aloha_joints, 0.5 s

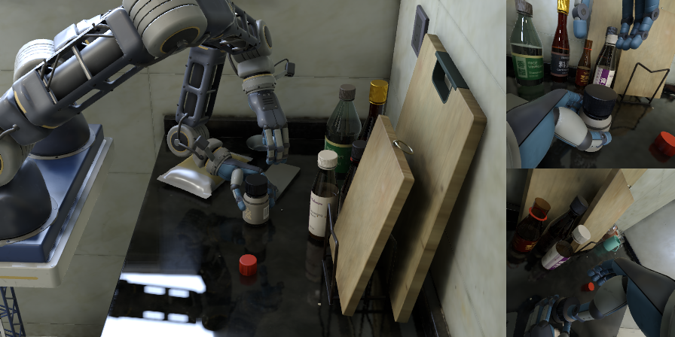R joints 0 51 55 96 109 -89 -35, 663 65 174, -1 0 -100, 38 -92 0, 59, tips 12 4 104, 18 75 105, 4 75 105, -10 75 102. L joints 18 60 8 136 141 75 -126, 631 56 47, 28 -83 -49, -95 -31 -2, 44, tips 13 -11 104, 17 -67 105, 3 -69 105, -11 -68 102. Torso joints 572. Camera 654 -1010 807, -2 84 -54, 100 3 1
[0.315, 1.043, 0.134, 2.376, 2.458, 1.314, -2.195, 0.55, 0.013, -0.011, 0.104, 0.017, -0.067, 0.105, 0.003, -0.069, 0.105, -0.011, -0.068, 0.102, 0.007, 0.887, 0.969, 1.684, 1.904, -1.559, -0.604, 0.73, 0.012, 0.004, 0.104, 0.018, 0.075, 0.105, 0.004, 0.075, 0.105, -0.010, 0.075, 0.102, 0.572]

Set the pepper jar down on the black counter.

[0.315, 0.986, 0.152, 2.302, 2.622, 1.239, -2.103, 0.36, 0.015, -0.048, 0.093, 0.017, -0.045, 0.100, 0.003, -0.058, 0.103, -0.010, -0.061, 0.101, 0.075, 0.838, 1.021, 1.713, 1.768, -1.426, -0.918, 0.73, 0.012, 0.004, 0.105, 0.018, 0.075, 0.105, 0.004, 0.075, 0.105, -0.010, 0.075, 0.102, 0.572]
